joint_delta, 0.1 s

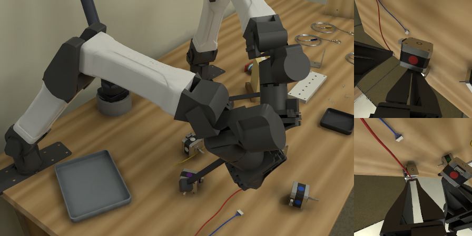R joints 23 40 64 45 57 -29, 519 -27 92, 19 67 -72, -89 43 16, 13. L joints 25 21 92 30 81 48, 471 40 99, 47 -40 -79, -20 82 -53, 4. Camera 792 -503 651, -58 55 -60, 69 72 0

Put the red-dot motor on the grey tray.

R494444533572463537496 L510456548424468366496
